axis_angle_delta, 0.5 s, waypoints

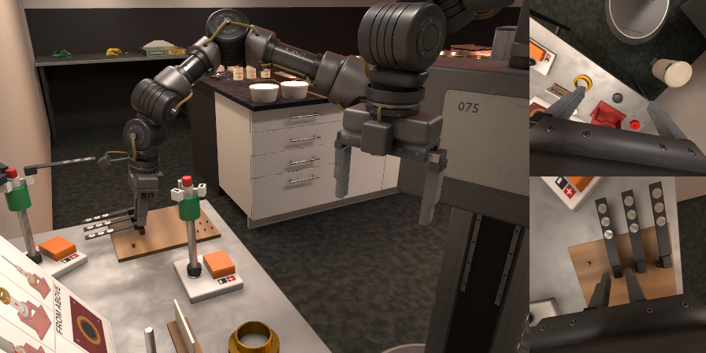R 464 -658 53, 16 -7 -98, -39 -92 0, 26. L 451 -70 281, 0 0 -100, 0 100 0, 110. Base. Camera 927 132 522, -70 -60 -39, -65 76 0

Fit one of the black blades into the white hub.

right position: 0.2 -0.1 -1.1; rotation: 0.62 0.77 -0.13 0.3
left position: 0.0 0.0 0.0
base: 0.0 0.0 0.0
